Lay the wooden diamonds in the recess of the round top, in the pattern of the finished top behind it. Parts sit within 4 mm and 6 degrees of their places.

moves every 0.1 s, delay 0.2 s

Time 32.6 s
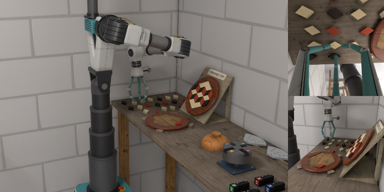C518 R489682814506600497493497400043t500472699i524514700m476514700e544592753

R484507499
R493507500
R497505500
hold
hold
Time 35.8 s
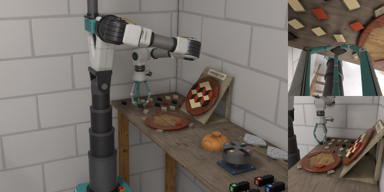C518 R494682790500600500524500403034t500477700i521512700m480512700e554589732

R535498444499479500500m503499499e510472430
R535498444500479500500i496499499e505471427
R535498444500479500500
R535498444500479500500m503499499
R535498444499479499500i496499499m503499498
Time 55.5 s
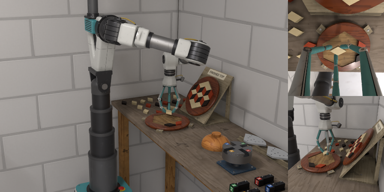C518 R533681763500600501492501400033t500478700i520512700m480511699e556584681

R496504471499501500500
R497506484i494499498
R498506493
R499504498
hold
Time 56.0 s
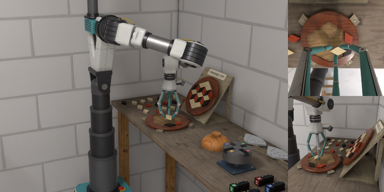C518 R532682746500600500491500400033t500478700i520511700m480511699e550581665

hold
Rm506500499
hold
hold
Ri494499498
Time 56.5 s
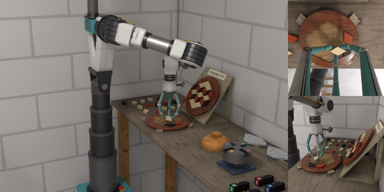C518 R532684746500600500491500400033t500478700i520511699m480511700e550582664

R499499501m506499498
R499499502
Ri493500499
Rm507499499
hold
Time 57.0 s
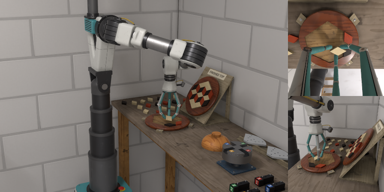C518 R532684746500600500491500400033t500478700i520511699m480512699e550582664

hold
R499503500500501500500
R499507499501503500500m507499498
R499509499i493498499
R499508499
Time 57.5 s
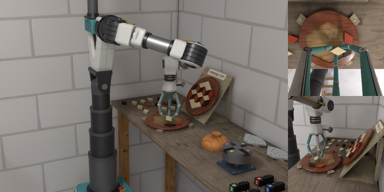C518 R532684746500600500490500400033t500478700i520512699m480512700e550582665

R498507499
R498506499
R498506499
R498506499
R499505500i492499498
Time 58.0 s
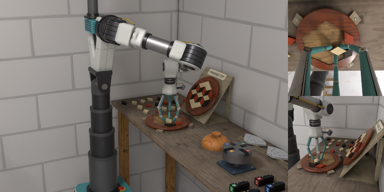C518 R532688745500600501488501401033t500478700i520511700m480511699e549584664

hold
hold
hold
Rt500497500i495500498m506500499
Rt500494500i498502498m502502499
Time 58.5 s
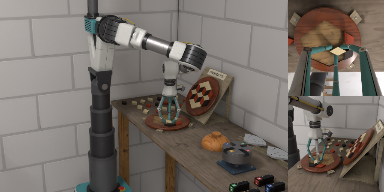C518 R532689745500600501488501401033t500478700i520511700m480512699e549585664

Ri499502498
Ri499502499m501502499
Ri500501499m501501499
Ri500501500m500501499
R498498501500500499500m499500500
R496497501503500493500i500500501
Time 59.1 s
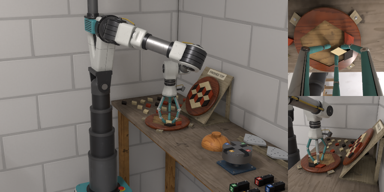C518 R532690745500600501488501401039t500472700i521514698m479514699e549585664

R494495501506500485500i501500501m498500501e497497493
R493494503508500480500i502500501m498500501e496502494
R494494505509500479500e496506496
R500495503507501484500i502500500e495505493
R507496499e494499489
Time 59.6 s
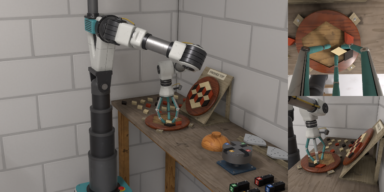C518 R532689745512599506489507401042t500472700i523514699m477514699e549585663

R512497495e493495486
R512498494e494492486
R510499495
R508499496
hold
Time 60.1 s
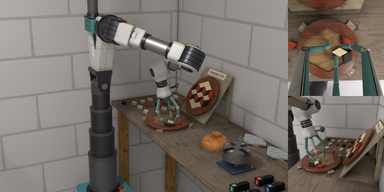C518 R535687745526596512490515402043t500472700i524514699m476514700e547585660

hold
R498499500
R497498500499500500500
R498495500494500504500
R500492500489501508500
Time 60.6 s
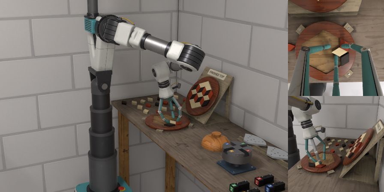C518 R537687744526596512490515402043t500472700i524514699m476514700e546584659

R503493500485501511500
R504495500483502512500
R504497499482501512500
R503499499482501513500
R504502499482502513500
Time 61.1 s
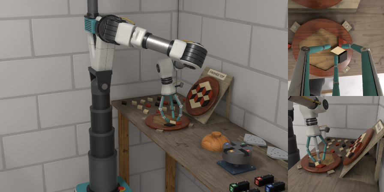C518 R537686743516599498488500401043t500472700i524514699m476514700e550583666

R503505499483502512500
R501505497488501509500
R498503494
R497500493
R497499493
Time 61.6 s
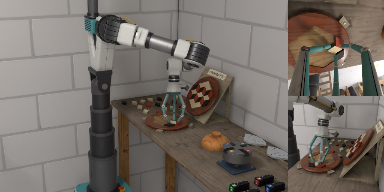C518 R538687740499597474488474404043t500472700i524514699m476514700e555585678

R497499495
hold
hold
hold
R499499500
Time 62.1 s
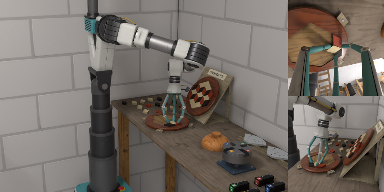C518 R537687738497596472489472405043t500472700i524514699m476514700e554585677

hold
hold
R500497502
R501495503
R501490504e502493501
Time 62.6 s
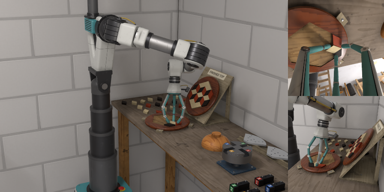C518 R537688738497596472488472405043t500472700i524514699m476514700e554585677

R500486505
R498485511
R495487520501501500500
R492491536503501499500
R490494550505501499500
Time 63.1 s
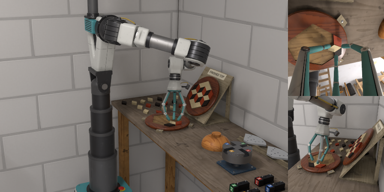C518 R538684740497596472488472405043t500472700i524514699m476514700e555583678

R488497560506501499500
R487498565506501499500
R486499567506501499500
R485499568507501499500e502508551
R485499569507501499500
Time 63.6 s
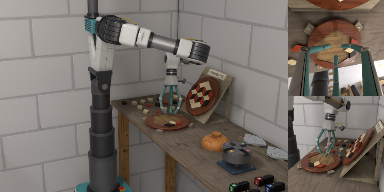C518 R534682761498598479487478403043t500472700i524514699m476514700e558585693

R486499568507501499500
R486499568507501499500
R486499568507501499500
R486499568507501499500
R486499568507501499500
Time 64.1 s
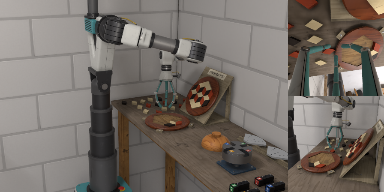C518 R529682789499599487485487402043t500472700i524514699m476514700e558589715

R486499567507501499500
R486499564507501499500
R488501555506501499500
R490502545505501499500
R493505529504501499500
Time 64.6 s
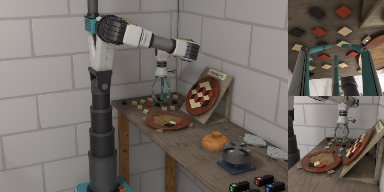C518 R523682817499600496484496401043t500472700i524514699m476514700e552592735

R496507517
R498507507
hold
hold
hold
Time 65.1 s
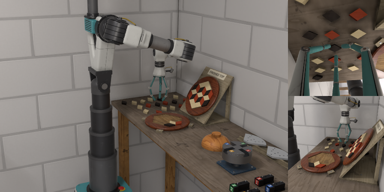C518 R522685827500600500483500402043t500472700i524514699m476514700e548594744

R499500500
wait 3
R498506498
R498513496
R498518496
R499517497
